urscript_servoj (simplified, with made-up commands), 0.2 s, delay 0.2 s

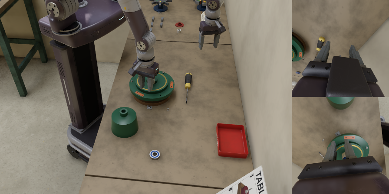R joints -7 31 36 88 1 25 -93, 445 -138 124, 0 1 -100, -98 -17 0, 28. L joints 9 53 2 85 0 39 127, 531 259 154, 0 0 -100, 70 71 0, 64. Torso joints 789. Base. Camera 1015 -925 944, -44 60 -67, 81 58 -1
right: servoj([-0.1271, 0.5337, 0.6335, 1.5399, 0.0126, 0.4314, -1.6291])
right: rq_move(180)
left: servoj([0.1486, 0.9332, 0.0398, 1.4902, 0.0028, 0.6811, 2.2162])
left: rq_move(82)
set_torso([0.789])
set_base([0.000, 0.000, 0.0000])

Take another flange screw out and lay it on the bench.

right: servoj([-0.1612, 0.3708, 0.7367, 1.7610, 0.0042, 0.2787, -0.9028])
left: servoj([0.1487, 0.9324, 0.0402, 1.4914, 0.0024, 0.6794, 2.2164])
set_base([0.000, 0.000, -0.0001])
